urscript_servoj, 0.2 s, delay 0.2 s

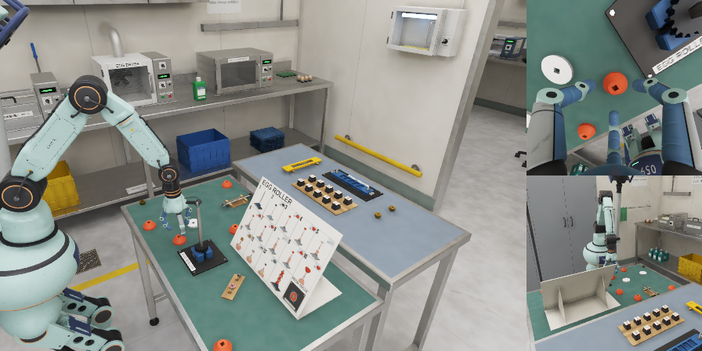R joints 16 28 115 4 26 138, 417 -125 70, 4 -2 -100, -92 -40 -3, 61, tips 0 -39 147, 33 19 147, -34 19 147. Torso joints 262. Base. Camera 78 -1210 902, 49 73 -48, 83 -55 1
servoj([0.2711, 0.4876, 2.0064, 0.0747, 0.4604, 2.4014])
rq_move(145)
set_thumb([0.000, -0.039, 0.147])
set_index([0.033, 0.019, 0.147])
set_middle([-0.034, 0.019, 0.147])
set_torso([0.262])
set_base([0.000, 0.000, 0.0000])

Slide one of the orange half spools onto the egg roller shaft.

servoj([0.2697, 0.5247, 1.9869, 0.0861, 0.4638, 2.3933])
set_thumb([0.000, -0.040, 0.146])
set_index([0.033, 0.020, 0.147])
